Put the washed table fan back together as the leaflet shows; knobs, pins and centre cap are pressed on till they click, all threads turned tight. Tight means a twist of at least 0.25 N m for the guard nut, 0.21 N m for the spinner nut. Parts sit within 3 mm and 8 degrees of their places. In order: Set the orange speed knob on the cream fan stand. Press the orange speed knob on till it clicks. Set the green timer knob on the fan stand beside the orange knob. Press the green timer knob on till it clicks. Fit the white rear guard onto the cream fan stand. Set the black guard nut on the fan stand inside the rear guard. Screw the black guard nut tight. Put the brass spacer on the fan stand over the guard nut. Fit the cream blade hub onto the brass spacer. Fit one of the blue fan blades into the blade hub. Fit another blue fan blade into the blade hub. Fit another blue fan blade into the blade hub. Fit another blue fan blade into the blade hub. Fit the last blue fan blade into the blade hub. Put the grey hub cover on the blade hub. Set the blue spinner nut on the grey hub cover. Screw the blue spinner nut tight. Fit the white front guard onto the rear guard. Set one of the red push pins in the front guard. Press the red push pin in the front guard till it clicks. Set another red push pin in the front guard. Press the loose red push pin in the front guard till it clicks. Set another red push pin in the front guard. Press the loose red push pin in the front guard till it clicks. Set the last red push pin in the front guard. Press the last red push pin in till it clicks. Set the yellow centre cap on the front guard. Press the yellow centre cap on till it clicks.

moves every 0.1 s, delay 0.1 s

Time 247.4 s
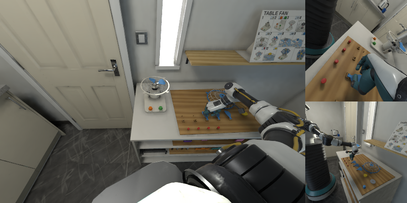C548 R605661361505600500400505500005t517532607i518561608m506543574r490540566l478539560e611582292 E474547

hold
hold
R498505499500502500500
R498512499500504500500
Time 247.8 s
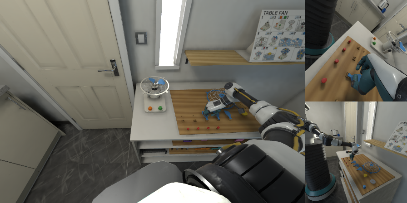C548 R604662361505600500400505501005t517532607i518561608m506543574r490540566l478539560e610582292 E474547

R498517499500505500500
R498515499500505499500
R498509499
hold
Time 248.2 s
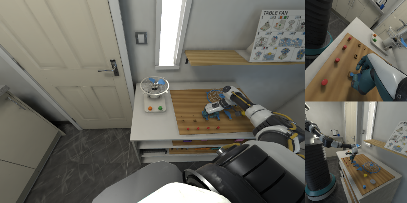C548 R604668361505600500400505507005t517532607i518561608m506543574r490540566l478539560e608587291 E474547

hold
hold
R500504499500498500500
R500510498500496500500
R499514498
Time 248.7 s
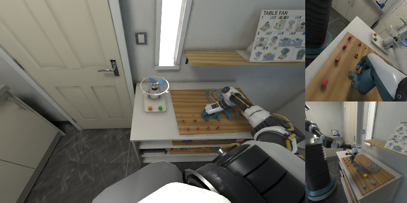C548 R604669361505600500400505505005t517532607i518561608m506543574r490540566l478539560e608588292 E474547

R499512498
R499506499
R499501499
hold
